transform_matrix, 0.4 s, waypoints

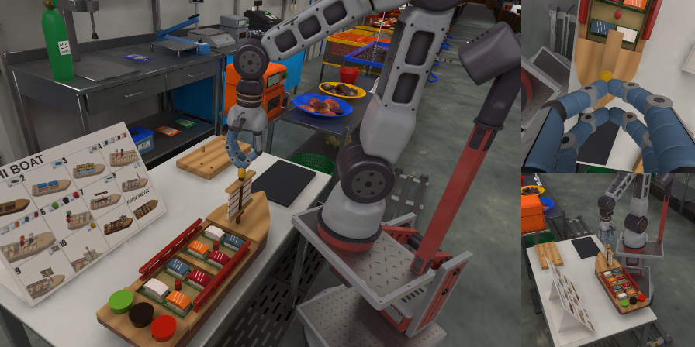R 525 -178 1082, 1 1 -100, 71 -70 0, 0, tips 18 -6 146, 18 6 147, -18 7 147, -18 -5 147. Base. Camera 915 474 1507, -48 -71 -52, -85 51 10
matrix: 0.705 0.710 0.008 0.525 0.710 -0.705 0.010 -0.178 0.012 -0.001 -1.000 1.082; gripper: 0.000; thumb: 0.018 -0.006 0.146; index: 0.018 0.006 0.147; middle: -0.018 0.007 0.147; ring: -0.018 -0.005 0.147
base: 0.000 0.000 0.000

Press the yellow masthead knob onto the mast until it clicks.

matrix: 0.704 0.710 -0.015 0.528 0.710 -0.704 0.015 -0.174 0.000 -0.021 -1.000 1.092; thumb: 0.018 0.000 0.144; index: 0.018 -0.005 0.143; middle: -0.018 -0.002 0.143; ring: -0.018 0.003 0.143
